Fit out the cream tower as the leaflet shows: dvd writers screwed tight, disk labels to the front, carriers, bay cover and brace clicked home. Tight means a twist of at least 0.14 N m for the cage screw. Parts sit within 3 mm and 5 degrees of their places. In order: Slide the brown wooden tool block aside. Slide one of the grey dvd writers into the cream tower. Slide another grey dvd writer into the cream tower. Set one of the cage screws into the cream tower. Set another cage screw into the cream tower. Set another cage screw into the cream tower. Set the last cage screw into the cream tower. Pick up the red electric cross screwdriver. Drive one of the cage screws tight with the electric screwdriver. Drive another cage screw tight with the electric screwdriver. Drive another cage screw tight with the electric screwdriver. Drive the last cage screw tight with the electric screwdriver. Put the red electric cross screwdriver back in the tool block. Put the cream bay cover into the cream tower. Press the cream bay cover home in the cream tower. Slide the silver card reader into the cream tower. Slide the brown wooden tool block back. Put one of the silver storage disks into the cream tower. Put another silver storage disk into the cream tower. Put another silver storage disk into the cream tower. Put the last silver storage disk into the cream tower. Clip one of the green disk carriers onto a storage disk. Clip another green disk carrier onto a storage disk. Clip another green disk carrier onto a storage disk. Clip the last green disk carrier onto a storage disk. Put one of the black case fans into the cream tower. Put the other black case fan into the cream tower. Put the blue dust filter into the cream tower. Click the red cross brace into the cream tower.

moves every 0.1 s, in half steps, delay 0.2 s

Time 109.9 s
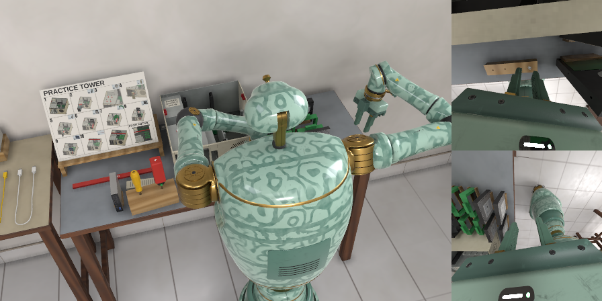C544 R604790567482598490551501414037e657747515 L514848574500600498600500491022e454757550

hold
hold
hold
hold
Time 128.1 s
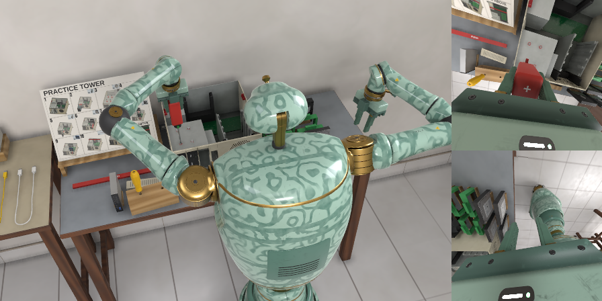C544 R604790567482598490551501414037e657748515 L436778592495598520597500525042e404724517

hold
hold
hold
L520494502500508500500
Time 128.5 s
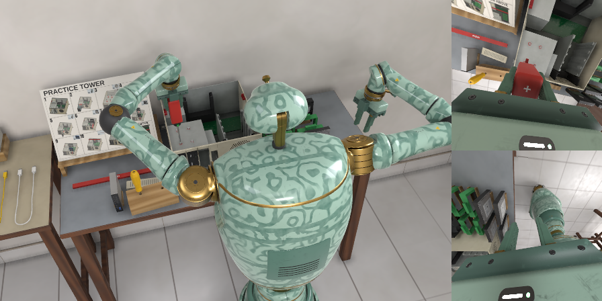C544 R604790567482598490551501414037e657748515 L436776591495598520596500527042e404723516

L538492506500512500500
L552494512500510500500
L554500511
L536502507
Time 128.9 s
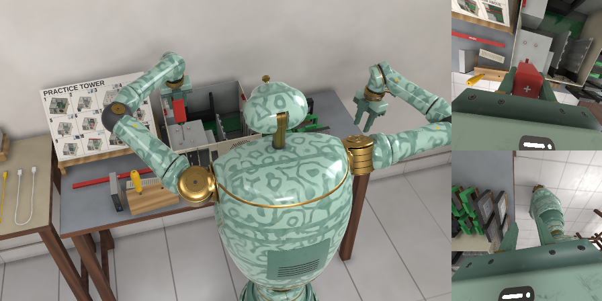C544 R604790567482598490551501414037e657748515 L440775592496598520597500522042e406722518

hold
hold
hold
hold
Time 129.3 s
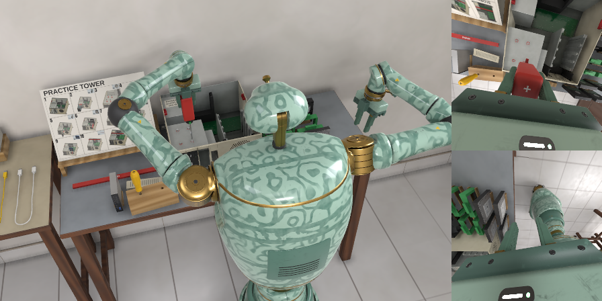C544 R604790567482598490551501414037e657748515 L448776594496598520598500521042e410722522

hold
hold
hold
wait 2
L501502497498498501500
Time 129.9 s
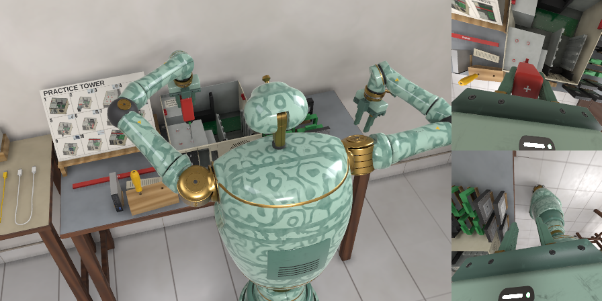C544 R604790567482598490551501414037e657748515 L447776594496598520598500521042e409722522

L500508500
L500512500
L499512498
L499512498
L501512497
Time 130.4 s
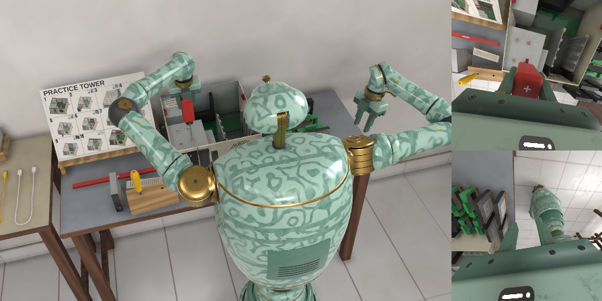C544 R604790567482598490551501414037e657748515 L448778594496598519598500521042e410722523

L499514498
hold
hold
hold
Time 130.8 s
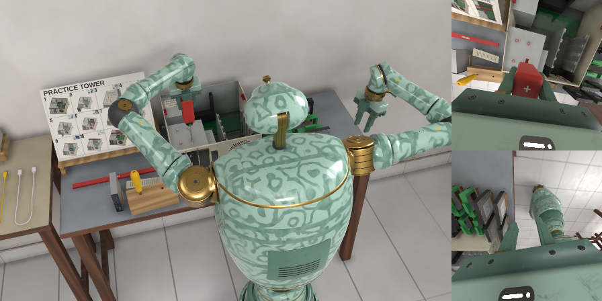C544 R604790567482598490551501414037e657748515 L448778594495598521598500521042e409723523

hold
hold
hold
hold
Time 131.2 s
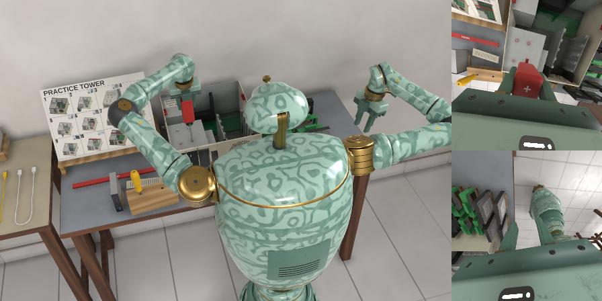C544 R604790567482598490551501414037e657748515 L448778594496598521598500522042e409723523

hold
hold
hold
hold
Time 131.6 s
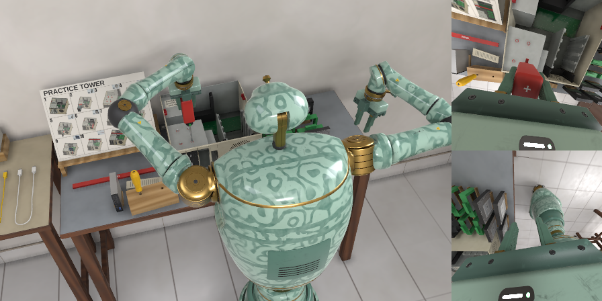C544 R604790567482598490551501414037e657748515 L448779594496598521598500522042e409723523

hold
hold
hold
hold
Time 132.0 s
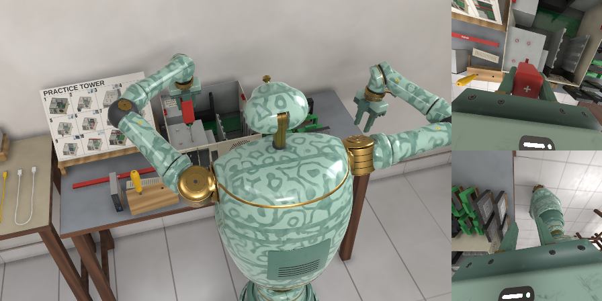C544 R604790567482598490551501414037e657748515 L448779594496598521598500522042e409723523

hold
hold
hold
hold
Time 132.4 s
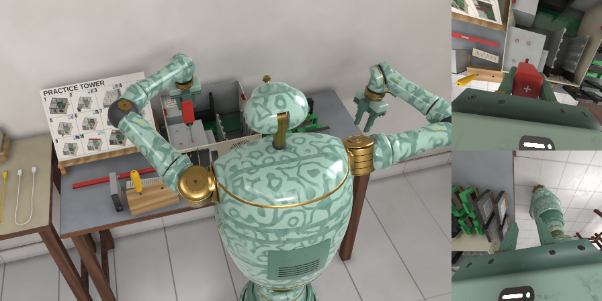C544 R604790567482598490551501414037e657748515 L447779594496598520598500522042e409723523

hold
hold
hold
hold
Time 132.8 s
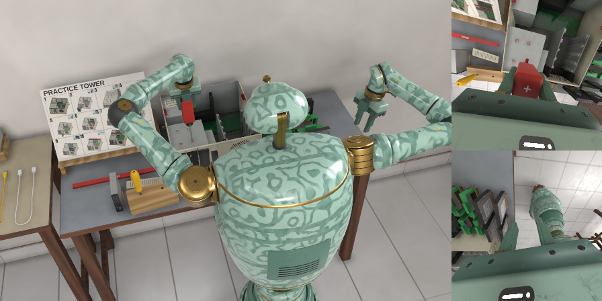C544 R604790567482598490551501414037e657748515 L448779594496598520598500522042e409723523

hold
hold
hold
hold
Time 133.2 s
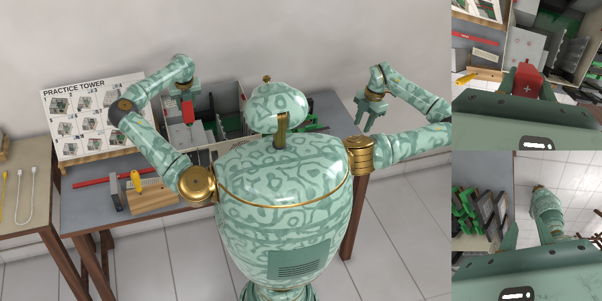C544 R604790567482598490551501414037e657748515 L447779594495598520597500524042e409723523

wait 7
L501502497498504501500
L501496497498502501500
L499494498498500501500
L501492497498496501500
L501488497
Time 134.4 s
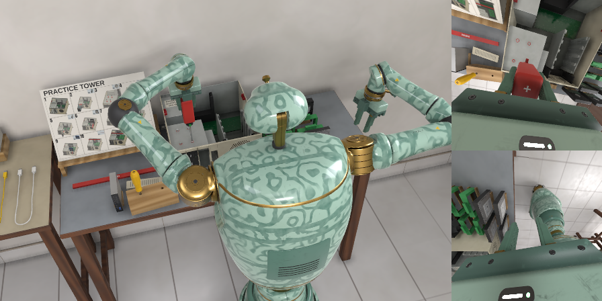C544 R604790567482598490551500414037e657748515 L447779594495598520597500524042e409723523

L501486497500496500500
L499486498
L499488498500498500500
L499490498
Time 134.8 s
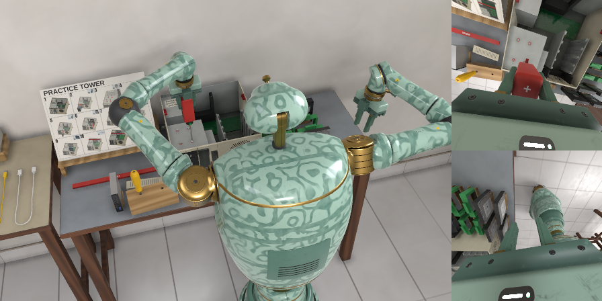C544 R604790567482598490551501414037e657748515 L448777594494598520596500527042e410722523

hold
hold
hold
L498494513500506500500
L494490532500512500500
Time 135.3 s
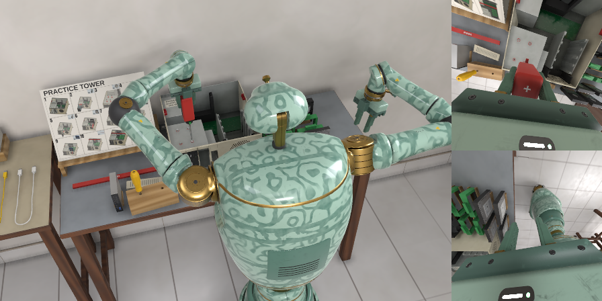C544 R604790567482598490551501414037e657748515 L447776594494598519596500527042e410721523

L489494556500510500500
L485498575
L483502571
L487502555
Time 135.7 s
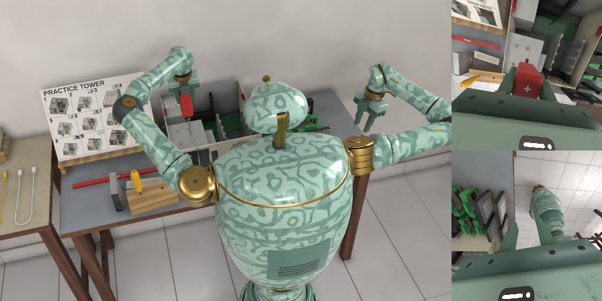C544 R604790567482598490551501414037e657748515 L446775601496598519598500522042e414723527

L493500530
hold
hold
L499496498
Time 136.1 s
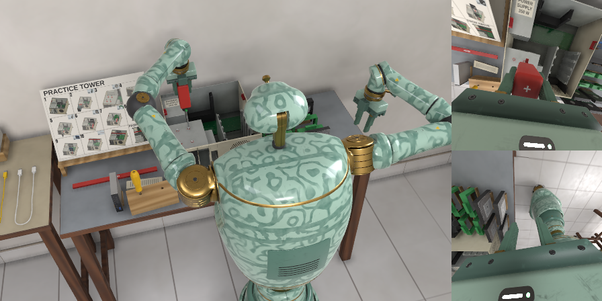C544 R604790567482598490551500414037e657748515 L443776613496598519598500521042e421726534

hold
hold
hold
hold
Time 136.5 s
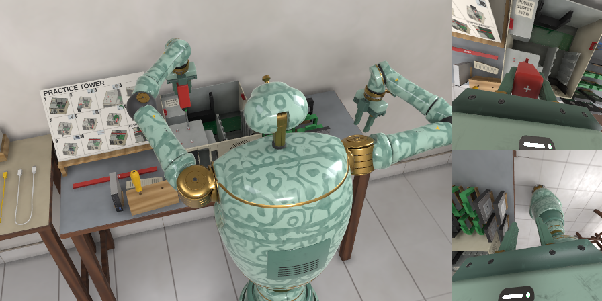C544 R604790567482598490551501414037e657748515 L443776613496598520598500521042e421726534

hold
L500504500
L500510500
L500512500
L499510498
L501510497
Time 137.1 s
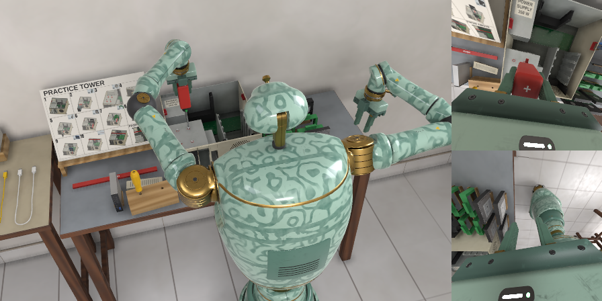C544 R604790567482598490551501414037e657748515 L443777614496598520598500521042e421727534

L499514498
L499516498
hold
hold
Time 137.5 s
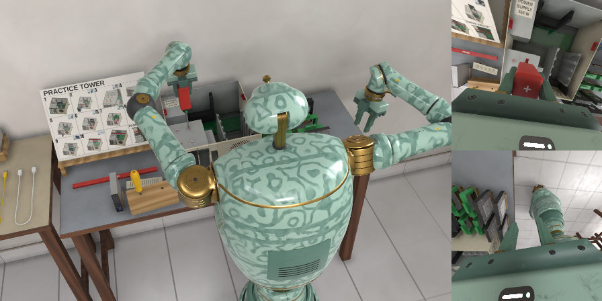C544 R604790566482598490551501414037e657748515 L443778613495598521598500522042e421727534

hold
hold
hold
hold
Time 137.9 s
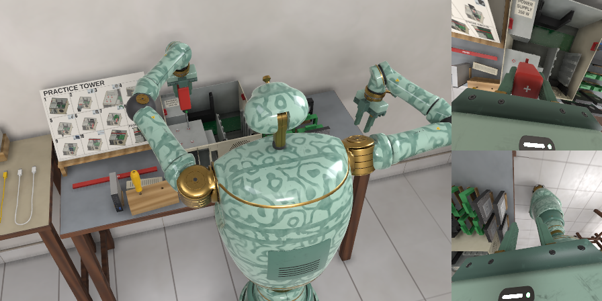C544 R604790567482598490551501414037e657748515 L443778613495598521598500522042e420728534

hold
hold
hold
hold
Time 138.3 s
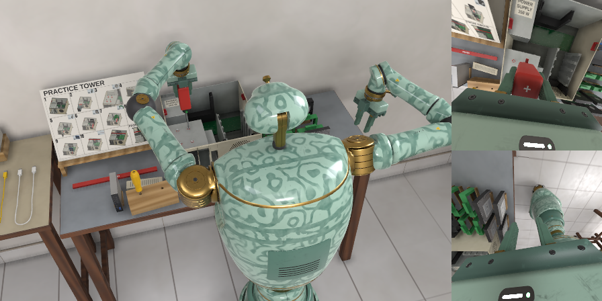C544 R604790567482598490551501414037e657748515 L443778613495598521598500522042e420728534

hold
hold
hold
hold
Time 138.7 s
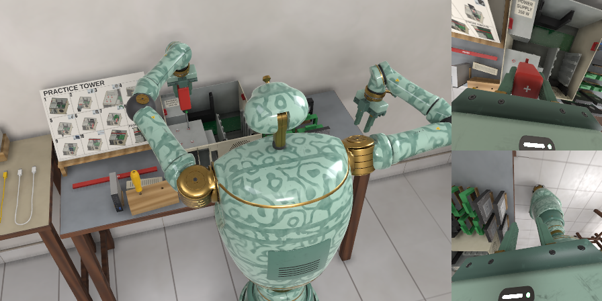C544 R604790567482598490551501414037e657748515 L443778613495598521598500522042e420728534

hold
hold
hold
hold
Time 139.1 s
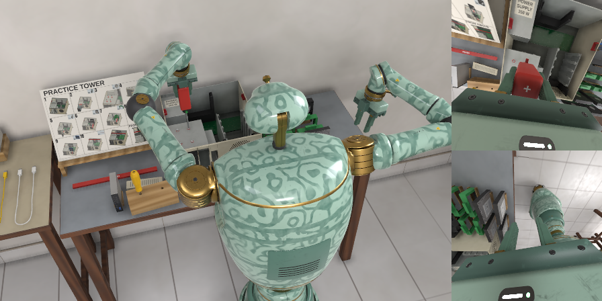C544 R604790567482598490551501414037e657748515 L443779613495598521598500522042e420728534

hold
L500512500
hold
hold
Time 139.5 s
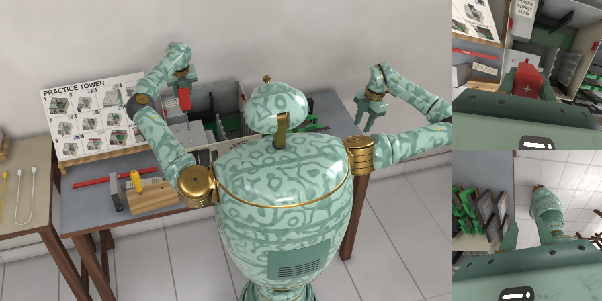C544 R604790567482598490551501414037e657748515 L443779613495598521598500522042e420728534

hold
hold
hold
hold
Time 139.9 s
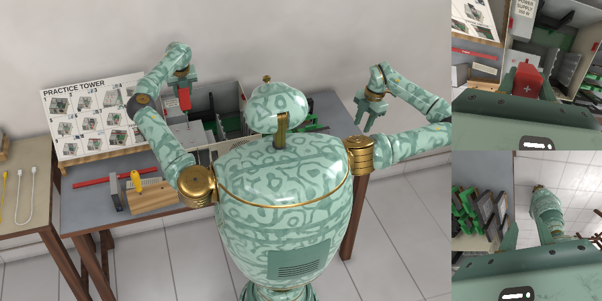C544 R604790567482598490551501414037e657748515 L443779614495598521598500522042e420728534

hold
hold
hold
hold
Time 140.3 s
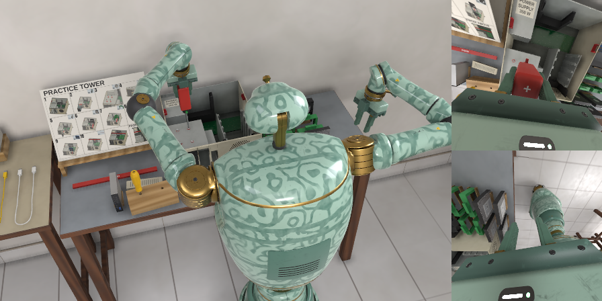C544 R604790567482598490551501414037e657748515 L443779614495598521597500524042e421728534

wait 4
L500502500497504499500
L500496500497502499500
L499494498499500498500
L501492497500498500500e504490499
L501488497500496500500e506488500
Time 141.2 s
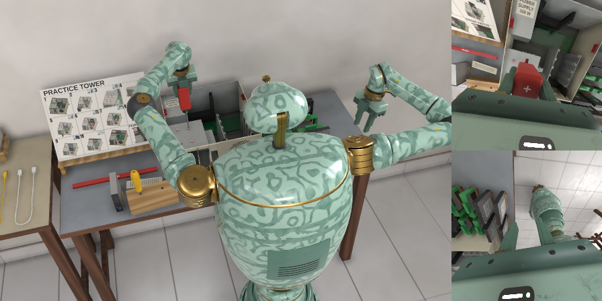C544 R604790567482598490551500414037e657748515 L443779614495598520597500524042e421728535

L501486497500496500500e504492499
L501486497e504492501
L499486498500498500500
hold
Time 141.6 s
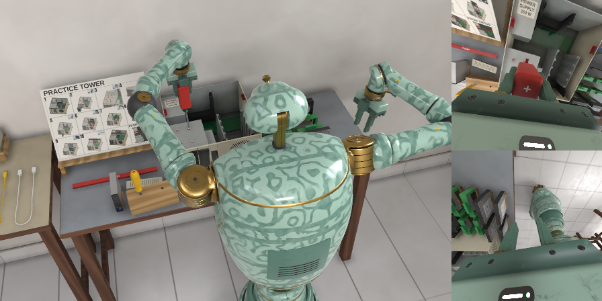C544 R604790567482598490551501414037e657747515 L443777614495598520596500526042e421726534

hold
hold
hold
L484494495500506500500
L465492490500512500500
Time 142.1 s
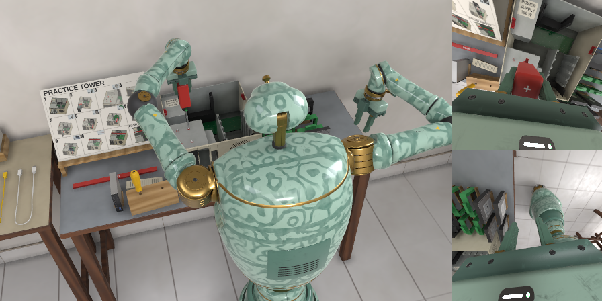C544 R604790567482598490551501414037e657748515 L443776614495598520596500527042e422725534

L449496485500510500500
L446502484
L465502490
hold
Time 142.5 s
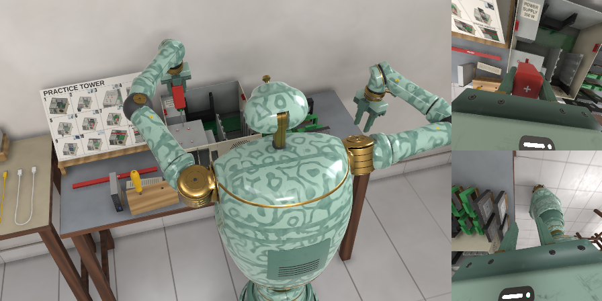C544 R604790567482598490551501414037e657748515 L436775612496598520598500521042e418726532

hold
hold
hold
hold
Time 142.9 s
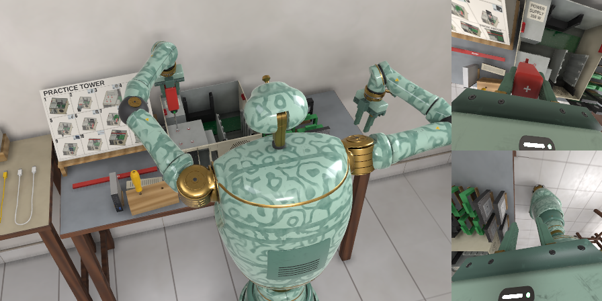C544 R604790567482598490551501414037e657748515 L432776611496598520598500521042e415727530

hold
hold
hold
L499504498
L501514497
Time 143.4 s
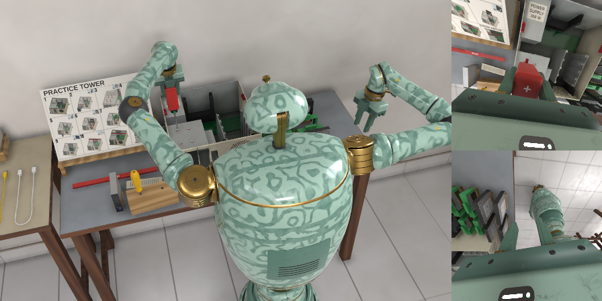C544 R604790567482598490551501414037e657748515 L432776611496598520598500521042e415727530

L501518497
L499516498
L501512497
hold
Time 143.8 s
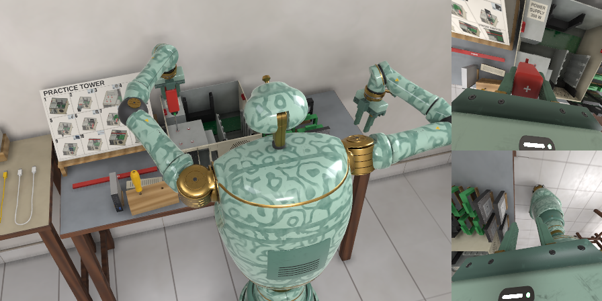C544 R604790567482598490551501414037e657748515 L432778611495598521598500521042e415728530

L500514500
hold
hold
hold
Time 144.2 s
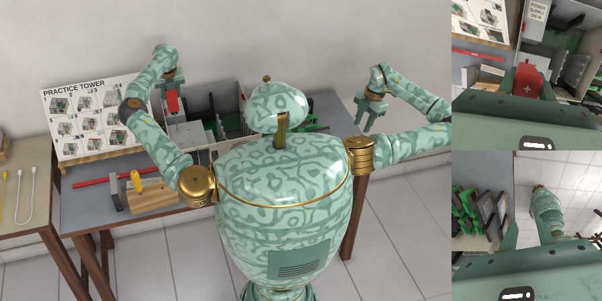C544 R604790567482598490551501414037e657748515 L432778611495598521598500521042e414728530

hold
hold
hold
hold
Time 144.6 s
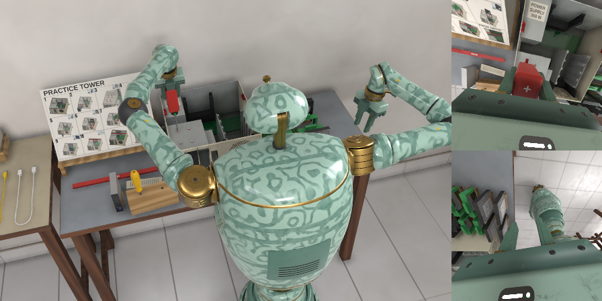C544 R604790567482598490551501414037e657748515 L432779611495598521598500521042e414728530

hold
hold
hold
hold
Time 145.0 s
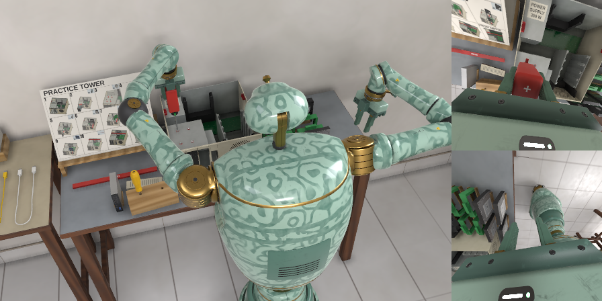C544 R604790567482598490551501414037e657748515 L432779611495598521598500521042e414728530

hold
hold
hold
hold
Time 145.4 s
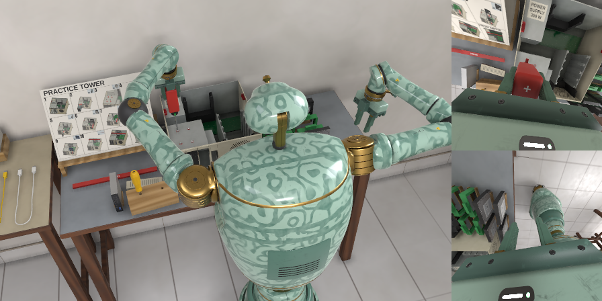C544 R604790567482598490551501414037e657748515 L432779611495598521598500521042e414728530

hold
hold
hold
hold
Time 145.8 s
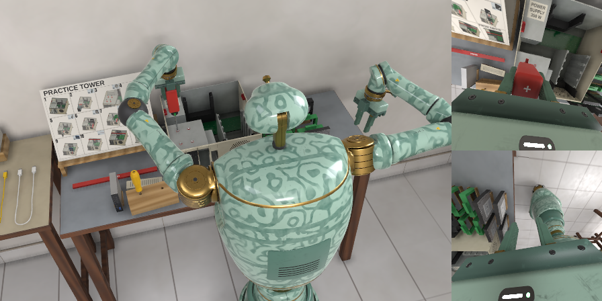C544 R604790567482598490551501414037e657748515 L432779611495598521598500521042e414728530

hold
hold
hold
hold
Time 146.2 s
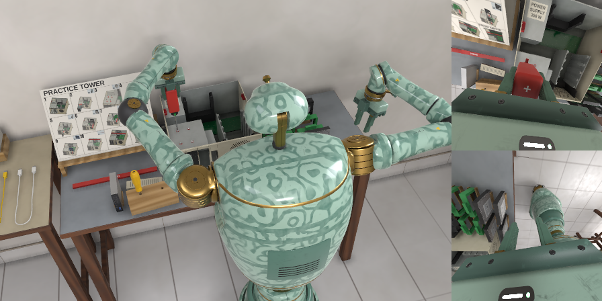C544 R604790567482598490551501414037e657748515 L432779611495598521598500522042e414728530

hold
hold
hold
hold
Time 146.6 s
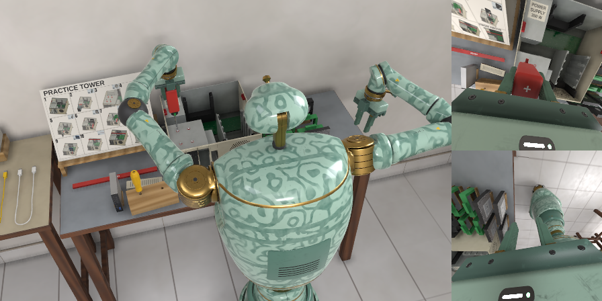C544 R604790567482598490551501414037e657748515 L432779611495598521597500523042e414728530

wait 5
L500502500499504498500
L500496500499502498500
L502494499499500498500
L501492497500496500500
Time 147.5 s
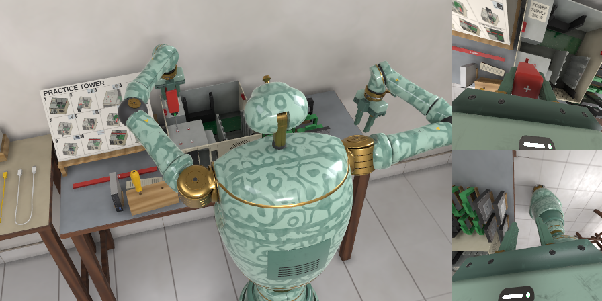C544 R604790567482598490551501414037e657748515 L432779611495598520597500524042e415728530

L501488497500496500500
L501486497499496498500
L501484497
L499486498500498500500
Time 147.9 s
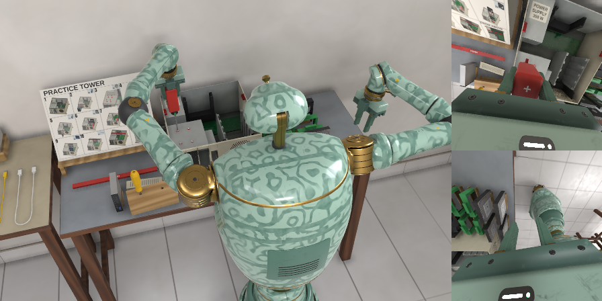C544 R604790567482598490551501414037e657748515 L432778611495598520597500526042e415728530

hold
hold
hold
L493482473
L486468446
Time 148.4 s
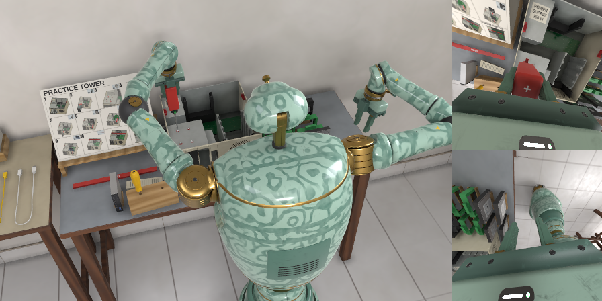C544 R604790567482598490551501414037e657748515 L432776611495598520596499527042e415727530

L479468416
L475478399
L473490393e439490411
L470498392497498499500
